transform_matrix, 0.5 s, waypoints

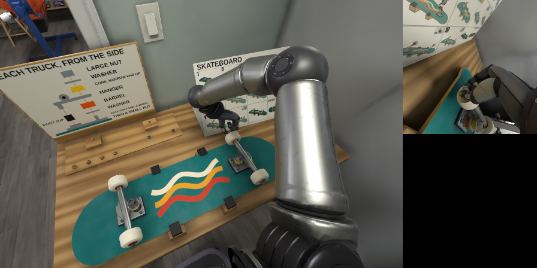R 456 -306 107, -35 -1 -94, -4 -100 3, 2, tips 12 28 104, 13 48 105, 6 37 55, -8 34 50. Base. Head -25 52. Camera 119 -34 636, 56 -26 -79, -42 -91 0
matrix: 0.937 -0.036 -0.347 0.456 -0.043 -0.999 -0.012 -0.306 -0.346 0.026 -0.938 0.107; gripper: 0.002; thumb: 0.012 0.028 0.104; index: 0.013 0.048 0.105; middle: 0.006 0.037 0.055; ring: -0.008 0.034 0.050
base: 0.000 0.000 0.000
head: -0.435 0.906

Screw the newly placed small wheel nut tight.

matrix: 0.930 -0.021 -0.368 0.456 -0.270 -0.719 -0.640 -0.303 -0.251 0.694 -0.675 0.106; gripper: 0.000; thumb: 0.013 0.038 0.101; index: 0.015 0.038 0.102; middle: 0.006 0.037 0.053; ring: -0.008 0.034 0.048
